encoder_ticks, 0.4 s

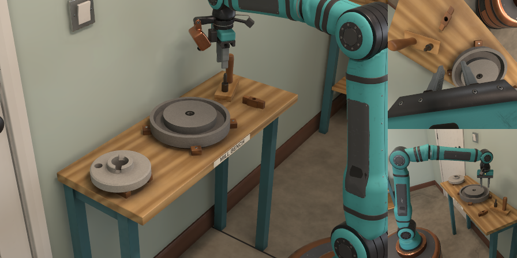R joints 25 5 96 0 79 -70, 645 -274 179, 0 0 -100, -70 71 0, 40. Base. Camera -127 1280 994, 42 -74 -53, -87 -49 0
2334,2104,3144,2049,2944,1253,40,0,0,2048

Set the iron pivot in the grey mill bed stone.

2385,2168,3113,2050,2909,986,40,0,0,2048
